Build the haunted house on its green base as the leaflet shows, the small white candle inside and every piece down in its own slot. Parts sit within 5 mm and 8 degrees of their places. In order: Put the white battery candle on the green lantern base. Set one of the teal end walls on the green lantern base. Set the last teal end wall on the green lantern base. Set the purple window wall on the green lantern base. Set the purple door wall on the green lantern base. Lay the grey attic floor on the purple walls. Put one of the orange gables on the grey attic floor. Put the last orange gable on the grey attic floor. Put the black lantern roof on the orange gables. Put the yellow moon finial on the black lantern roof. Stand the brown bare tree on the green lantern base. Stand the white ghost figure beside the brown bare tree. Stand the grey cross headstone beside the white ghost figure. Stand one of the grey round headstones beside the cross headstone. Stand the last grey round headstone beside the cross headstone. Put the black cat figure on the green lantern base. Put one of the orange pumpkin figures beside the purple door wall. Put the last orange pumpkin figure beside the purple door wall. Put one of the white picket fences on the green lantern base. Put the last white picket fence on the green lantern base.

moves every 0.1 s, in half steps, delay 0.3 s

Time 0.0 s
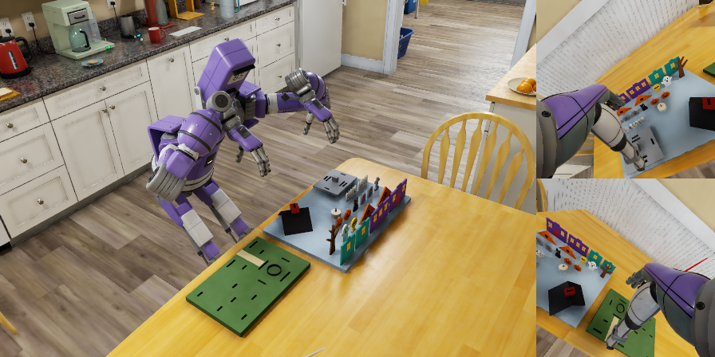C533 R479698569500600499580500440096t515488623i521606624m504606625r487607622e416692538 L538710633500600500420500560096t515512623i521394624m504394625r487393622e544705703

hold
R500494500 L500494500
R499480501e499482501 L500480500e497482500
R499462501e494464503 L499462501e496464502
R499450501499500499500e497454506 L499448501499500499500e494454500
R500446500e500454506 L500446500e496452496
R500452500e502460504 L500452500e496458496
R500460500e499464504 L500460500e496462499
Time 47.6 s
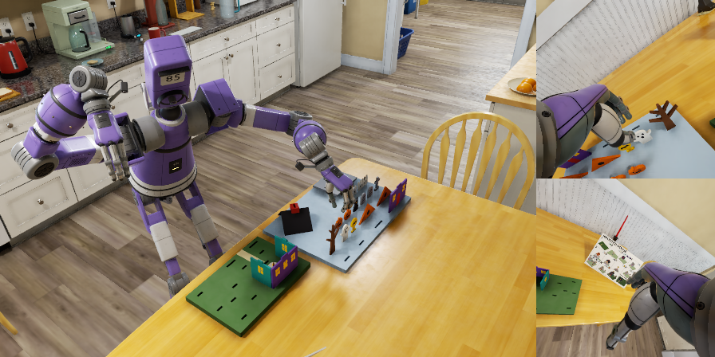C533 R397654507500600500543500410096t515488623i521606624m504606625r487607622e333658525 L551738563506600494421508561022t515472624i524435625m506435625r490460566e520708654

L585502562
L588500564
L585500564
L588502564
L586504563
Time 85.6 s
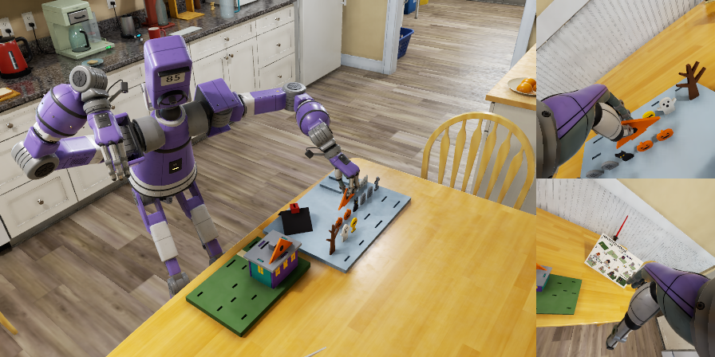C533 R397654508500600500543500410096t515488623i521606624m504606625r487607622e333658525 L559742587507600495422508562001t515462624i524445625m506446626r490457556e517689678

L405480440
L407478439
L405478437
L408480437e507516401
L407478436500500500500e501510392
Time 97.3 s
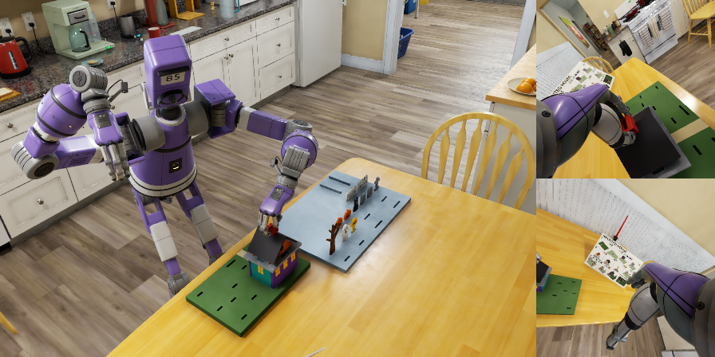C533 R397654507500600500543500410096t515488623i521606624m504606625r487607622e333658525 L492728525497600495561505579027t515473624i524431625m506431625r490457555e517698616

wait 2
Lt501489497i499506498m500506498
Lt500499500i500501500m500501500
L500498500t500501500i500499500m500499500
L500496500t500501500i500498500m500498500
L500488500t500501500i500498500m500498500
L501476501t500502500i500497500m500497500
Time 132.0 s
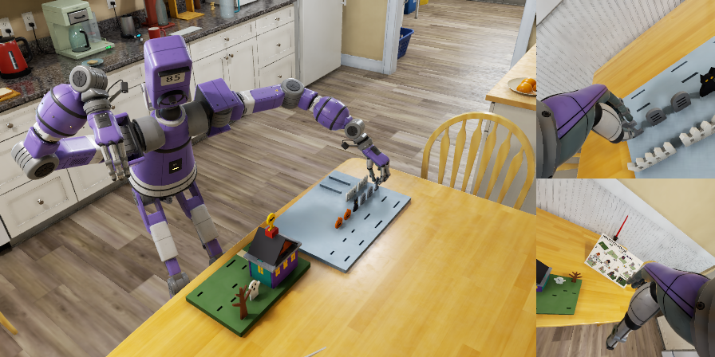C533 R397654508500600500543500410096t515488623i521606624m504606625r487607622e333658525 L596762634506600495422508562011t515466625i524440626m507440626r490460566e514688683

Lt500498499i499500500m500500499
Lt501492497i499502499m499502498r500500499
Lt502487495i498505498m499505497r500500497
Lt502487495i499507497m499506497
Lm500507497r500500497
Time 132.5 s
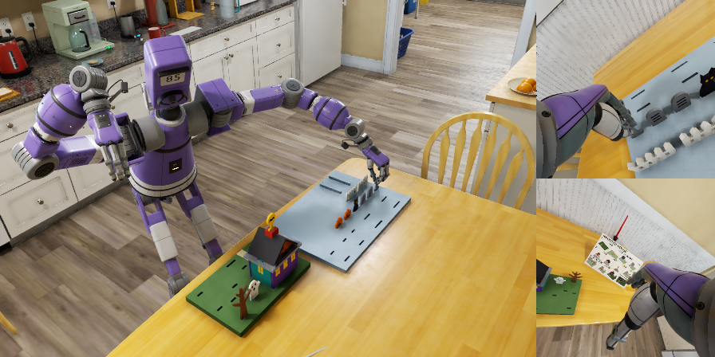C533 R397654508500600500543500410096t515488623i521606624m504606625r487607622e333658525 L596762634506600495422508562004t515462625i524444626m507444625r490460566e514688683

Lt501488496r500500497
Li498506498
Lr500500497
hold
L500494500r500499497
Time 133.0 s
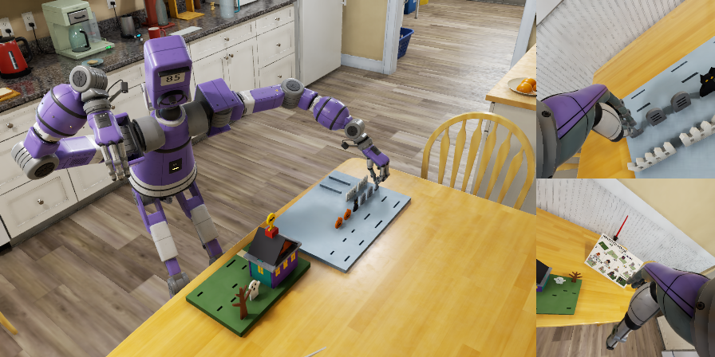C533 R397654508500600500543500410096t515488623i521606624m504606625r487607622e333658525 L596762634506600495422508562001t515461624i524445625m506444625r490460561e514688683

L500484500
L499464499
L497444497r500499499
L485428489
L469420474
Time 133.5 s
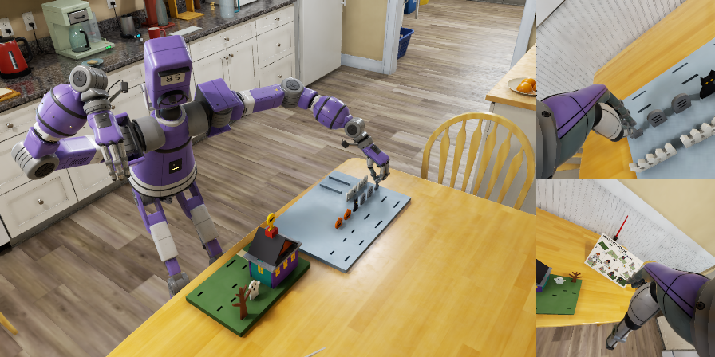C533 R398654508500600500543500410096t515488623i521606624m504606625r487607622e333658525 L596760634506600495422508562001t515461624i523445625m506444625r490459557e514688684

L449426458
L433442446
L421460438
L415474436
L412484433
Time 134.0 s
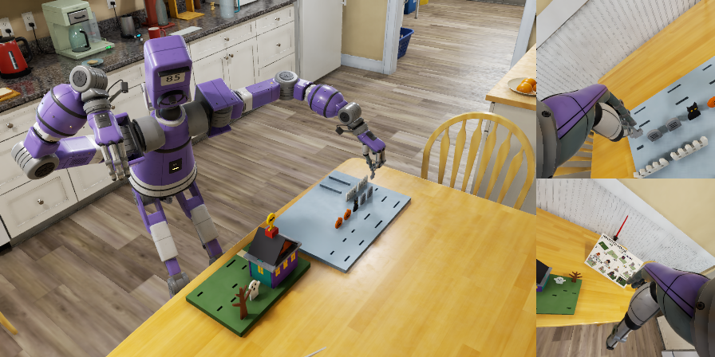C533 R397654508500600500543500410096t515488623i521606624m504606625r487607622e333658525 L588741627507600495422508562001t515461624i523445625m506444625r490458556e510682690

L414490431
L414494431
L412496433
L412496433
L412496433
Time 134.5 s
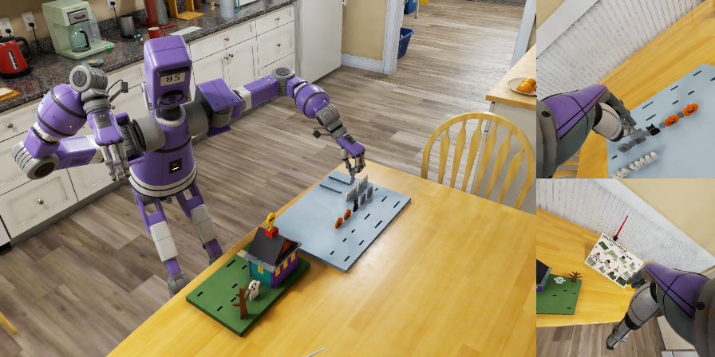C533 R397654508500600500543500410096t515488623i521606624m504606625r487607622e333658525 L565735609507600495422508562001t515461624i523445625m506444625r490458556e507679693

L412494433
L412494436
L412492436
L411490434e535530429
L411490434
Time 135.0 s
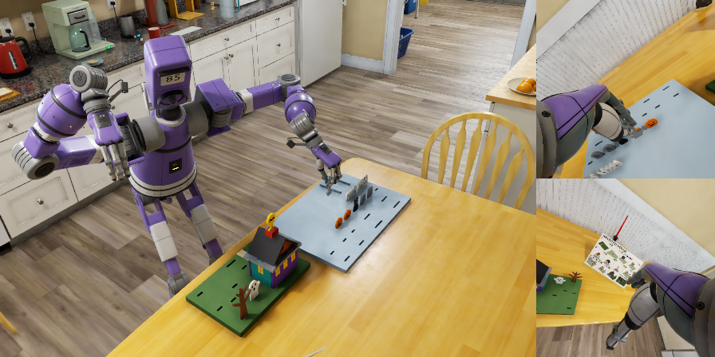C533 R397654508500600500543500410096t515488623i521606624m504606625r487607622e333658525 L541734591507600495422508562001t515461624i523445625m506444625r490458556e513683686

L411486432
L409488433
L414486434
L412486433500502500500
L414486431e496514371
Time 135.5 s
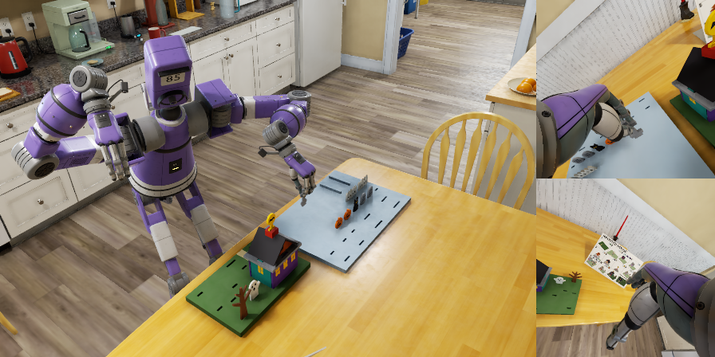C533 R397654508500600500543500410096t515488623i521606624m504606625r487607622e333658525 L517731573507600495422508562001t515461624i523445625m506444625r490458556e521692665

L415488430t500488496m499505498r499499499e485508369
L418490430e476494375
L418492427e471470381
L418492424e463448387
L423496421e456438397
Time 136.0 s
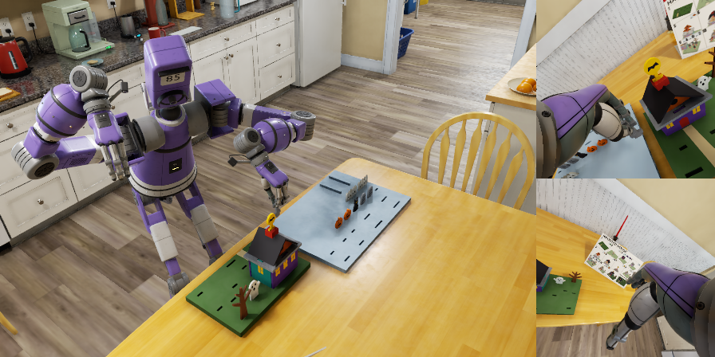C533 R397654507500600500543500410096t515488623i521606624m504606625r487607622e333658525 L494727555507600495422509562001t514461624i523445625m506444625r490457556e522697631

L427504420e448438406
L434512415e441456413
L441518410e439484422
L449530407e435510429
L459540405e435522438
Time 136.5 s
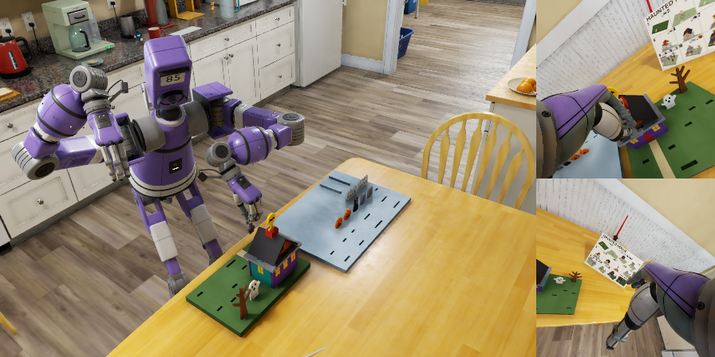C533 R397654507500600500543500410096t515488623i521606624m504606625r487607622e333658525 L475727536507600495422508562001t514461624i523445625m506444625r489457555e511685601

L471550408e437526447
L478562412e439540454
L485566421e443550464
L493570437e454546474
L498566455e464540483
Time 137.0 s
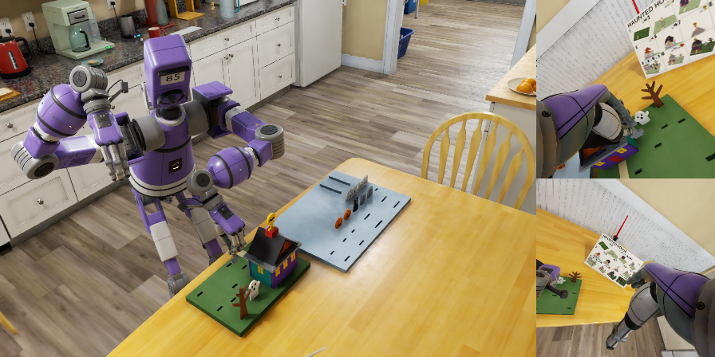C533 R397654508500600500543500410096t515488623i521606624m504606625r487607622e333657525 L462737509507600496422508562001t514461624i523445625m506444625r489457555e494686583

L500558473e476540494
L501546487e486540501
L503536497e494536503
L503522500e499524504
L503508500
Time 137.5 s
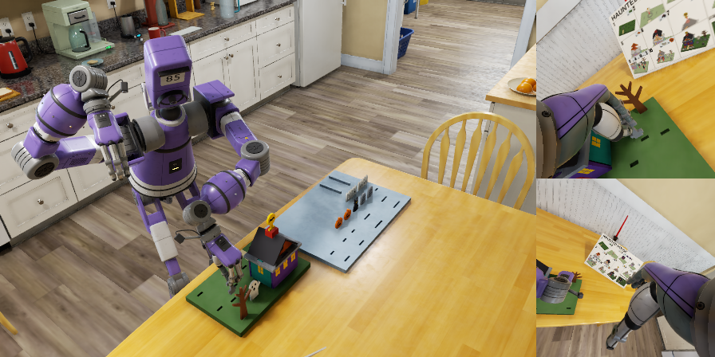C533 R397654508500600500543500410096t515488623i521606624m504606625r487607622e333658525 L460752496507600495422508562001t514461624i523445625m506444625r489457555e481697576

hold
hold
hold
L500502500497498500500
L499502501499496501500
L499504501499494501500
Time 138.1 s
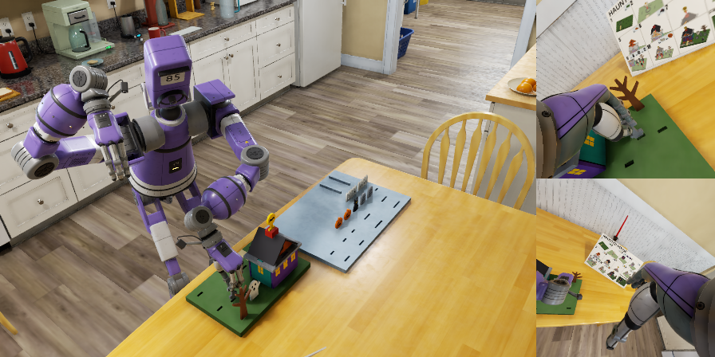C533 R397654508500600500543500410096t515488623i521606624m504606625r487607622e333658525 L461757496507600495422508563001t514461624i523445625m506444625r489457555e480702576

L500508500
L500512500
L500512500
L500512500
L500512500
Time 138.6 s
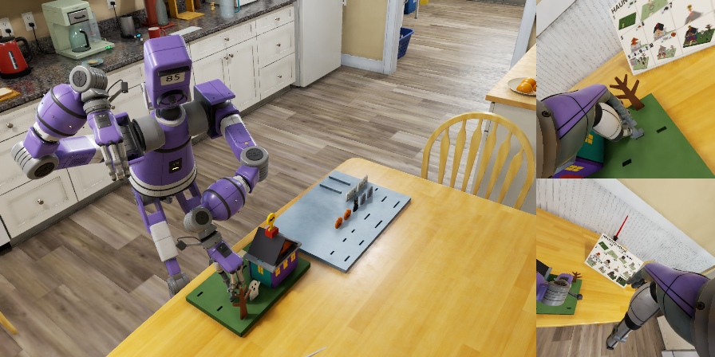C533 R397654508500600500543500410096t515488623i521606624m504606625r487607622e333658525 L460759496506600494420509560001t514461624i523445625m506444625r489457555e480703576

L500510500
hold
hold
hold
hold
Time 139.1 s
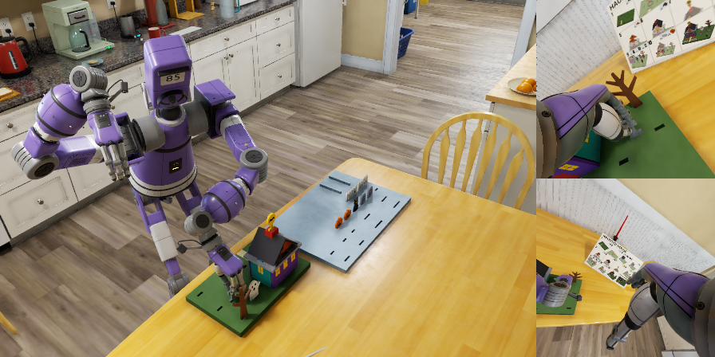C533 R397654508500600500543500410096t515488623i521606624m504606625r487607622e333658525 L460761496506600494420509560001t514461624i523445625m506444625r489457555e479704577

L501502501
Lt500489496m500506497
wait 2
Lt500493497i500504498m500504498
L500500500t500498500i500501500m500501500
L501498499t500501500i500499500m500499500
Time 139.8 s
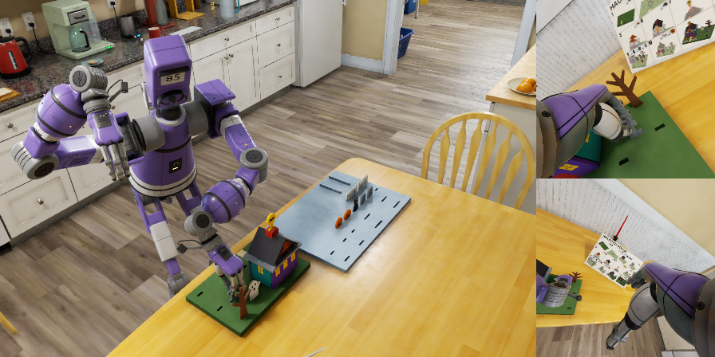C533 R397654508500600500543500410096t515488623i521606624m504606625r487607622e333658525 L460761496506600494420509560001t514461624i523445625m506444625r489457555e479704577

L501496499t500501500i499498500m500498500
L500488500t500501500i500498500m500498500
L500474500t500502500i500497500m500497500
L501454501t500507500i500493500m500493500r500501503
L509438502t501508500i500493500r500501505e518464501
L526424507r500501505e531454507
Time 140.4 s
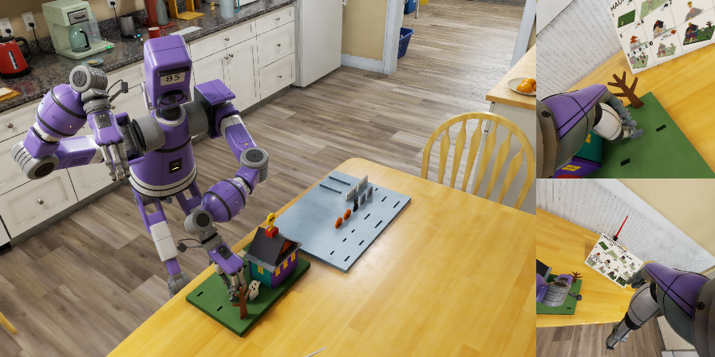C533 R397654507500600500543500410096t515488623i521606624m504606625r487607622e333658525 L461759496506600494420509560006t514463624i523442625m506442625r489457555e479704577

L546418515501500501500r501501505
L566420520r501501505
L577434525r500501504
L588444529r500501503
L592452530e560472550
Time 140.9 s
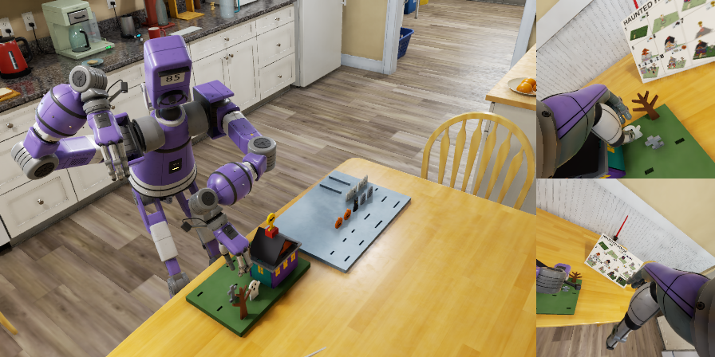C533 R397654508500600500543500410096t515488623i521606624m504606625r487607622e333658525 L468741498506600493420508560021t515471624i523435625m506435625r490459562e486695578

L595460533e557474553
L595466536e553480554
L599476542e554488563
L594484548e551494569
L590500558e550502576
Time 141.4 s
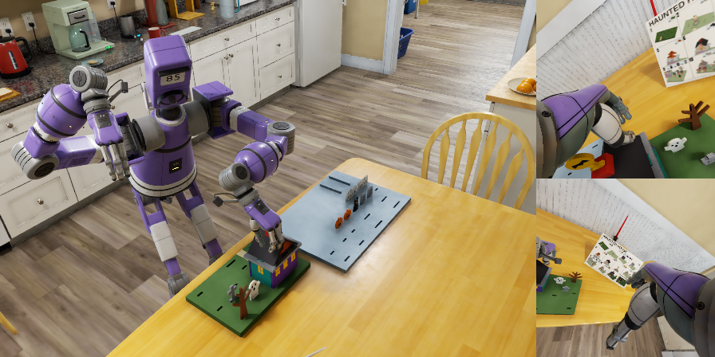C533 R397654508500600500543500410096t515488623i521606624m504606625r487607622e333658525 L492727506505600494420508560021t515471624i523435625m506435625r490460566e502687590

L576516568e546510580
L567526578e542514585
L560532585e538516595
L558534588e531516596
L558534588500502500500e524512598
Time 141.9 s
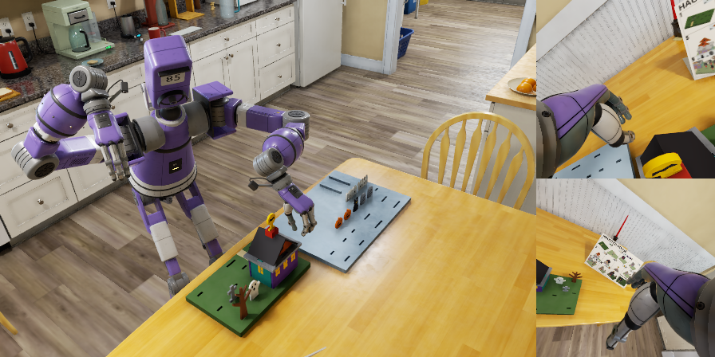C533 R397654507500600500543500410096t515488623i521606624m504606625r487607622e333658525 L515727522506600494420508560021t515471624i523435625m506435625r490460566e516686610

L556532587
L556528587
L559526587503500500500
L562526587
L560524585
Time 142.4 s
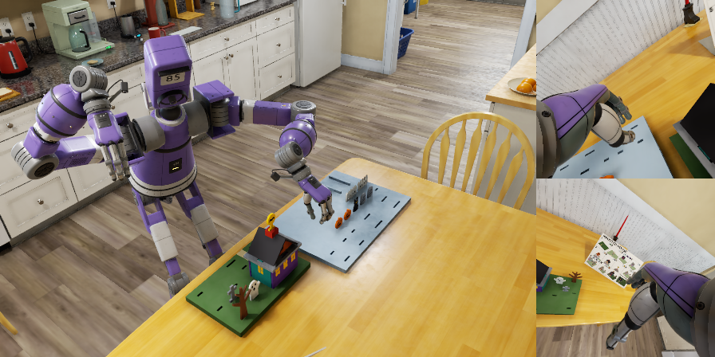C533 R398654508500600500543500410096t515488623i521606624m504606625r487607622e333658525 L531735545506600493421509561021t515471624i523435625m506435625r490460566e524690636

L560524585500502500500
L563524588
L565524586
L565524586
L562524584501502501500
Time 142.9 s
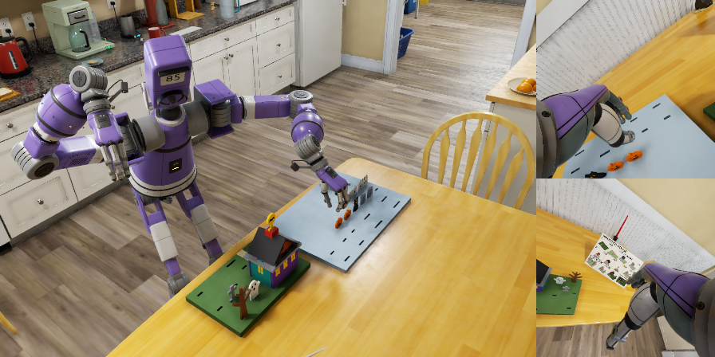C533 R397654508500600500543500410096t515488623i521606624m504606625r487607622e333658525 L547742569506600494422508562021t515471624i523435625m506435625r490460566e522691661

L563526585
L562528584
L563530585
L560530577
L554534568
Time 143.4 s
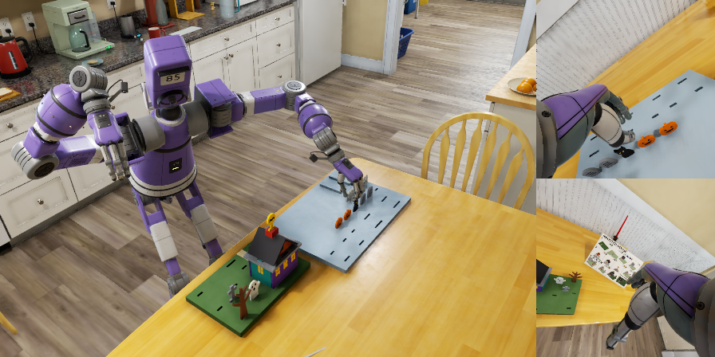C533 R397654508500600500543500410096t515488623i521606624m504606625r487607622e333658525 L564749592505600495422507563021t515471624i523435625m506435625r490460566e517688678

L544538559
L529540540
L516542521
L507536507
L501526501
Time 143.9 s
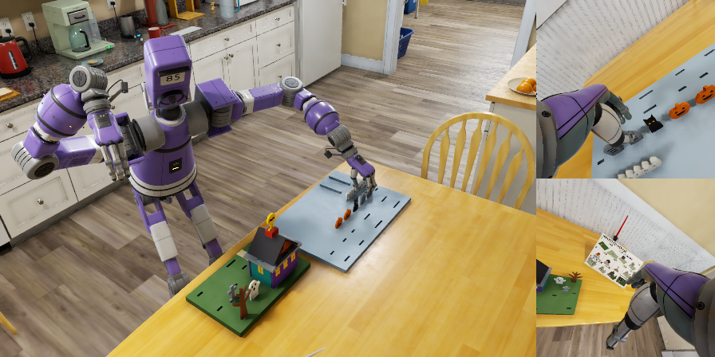C533 R397654508500600500543500410096t515488623i521606624m504606625r487607622e333658525 L578758611505600495422507563021t515471624i523435625m506435625r490460566e513686684

hold
L500504500
hold
hold
hold
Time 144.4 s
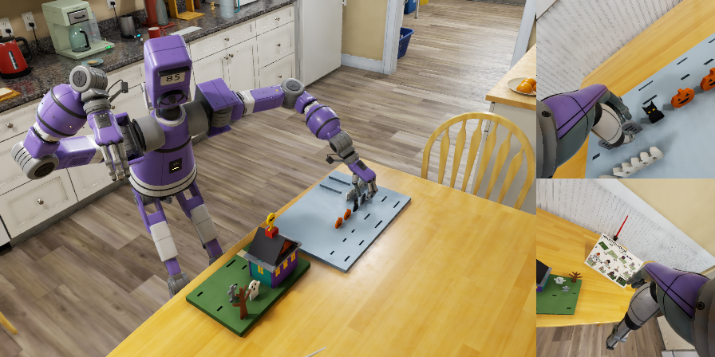C533 R397654508500600500543500410096t515488623i521606624m504606625r487607622e333658525 L579765612505600495422507563021t515471624i523435625m506435625r490460566e514688683

Lt500495500i500504500m500504500
hold
Li500504500m500504500
Lt500496500i500505500m500504500
Lt500496500m500504500
Lt500496500i500505500m500504500
Lt500496500i500505500m500505500
Lt500496500i500505500m500505500
